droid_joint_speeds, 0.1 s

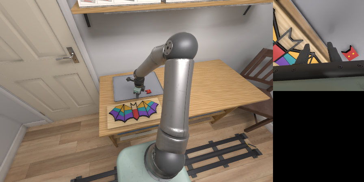R joints 22 36 26 115 -26 35 -35, 501 -5 58, 0 0 -100, 83 -55 0, 43. Torso joints 479. Base. Head -14 50. Camera 7 132 726, 62 -15 -77, -23 -97 0

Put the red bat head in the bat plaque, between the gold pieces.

[0.55, 0.29, 0.33, -0.41, -0.31, 0.33, -1.55, 0.61, 0.000, 0.000, 0.000, 0.00, 0.00, 0.00]
